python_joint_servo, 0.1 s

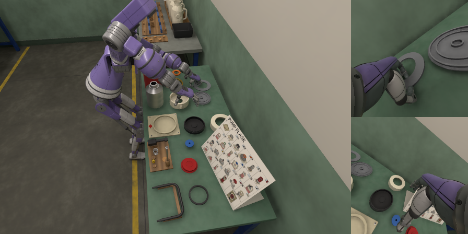R joints 24 147 -35 123 13 7 120, 406 -415 317, 0 0 -100, 100 0 0, 96, tips 15 -12 123, 21 106 124, 4 106 125, -13 107 122. L joints 69 24 -64 75 17 -57 56, 596 97 -4, 1 0 -100, -100 0 -1, 13, tips 18 -27 107, 17 -65 108, 6 -44 64, -10 -42 56. Torso joints 422. Base. Camera 227 -1224 1122, 10 66 -75, 99 -14 0
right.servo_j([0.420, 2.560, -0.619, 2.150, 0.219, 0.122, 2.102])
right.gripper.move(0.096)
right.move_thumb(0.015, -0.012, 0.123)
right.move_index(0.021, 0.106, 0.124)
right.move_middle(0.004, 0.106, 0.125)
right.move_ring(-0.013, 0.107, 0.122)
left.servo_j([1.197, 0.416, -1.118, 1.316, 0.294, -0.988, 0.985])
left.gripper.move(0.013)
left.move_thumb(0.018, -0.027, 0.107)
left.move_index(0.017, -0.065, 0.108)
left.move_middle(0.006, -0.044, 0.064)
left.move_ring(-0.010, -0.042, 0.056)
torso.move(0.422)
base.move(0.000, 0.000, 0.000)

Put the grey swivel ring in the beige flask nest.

left.servo_j([1.201, 0.422, -1.114, 1.334, 0.301, -1.004, 0.982])
left.gripper.move(0.000)
left.move_thumb(0.018, -0.037, 0.102)
left.move_index(0.020, -0.053, 0.103)
left.move_middle(0.006, -0.044, 0.063)
